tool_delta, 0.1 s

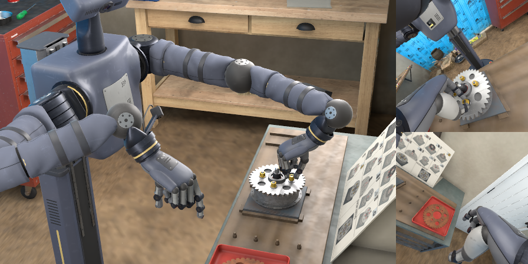R -66 724 1003, 0 100 0, 91 0 -42, 56, tips 15 -1 125, 15 95 126, 6 44 74, -10 40 65, -22 39 59. L 219 855 1319, 0 100 0, 99 0 -14, 2, tips 16 -35 124, 16 -57 126, 6 -45 63, -10 -42 56, -22 -41 51. Base. Camera 1826, -2 48 88, 100 4 0

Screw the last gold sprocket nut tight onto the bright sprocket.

R500500500500500500501i500500500m500500499r500500500l501500500 L501501498499501500498t500488496i502513496m500500500r500500500l500499500 B500500500
